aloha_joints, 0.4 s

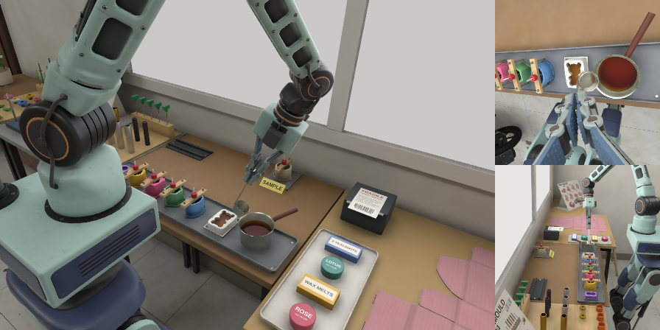R joints 70 30 37 117 -1 55 -44, 343 -157 196, -7 40 -91, 17 -90 -40, 2. Torso joints 421. Base. Camera -229 -519 634, 72 47 -52, 56 -83 3
[1.216, 0.529, 0.649, 2.036, -0.014, 0.967, -0.763, 0.01, 0.421, 0.000, 0.000, 0.000]

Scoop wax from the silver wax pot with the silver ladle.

[1.159, 0.398, 0.618, 2.156, -0.119, 0.793, -0.655, 0.00, 0.421, 0.000, 0.000, 0.000]
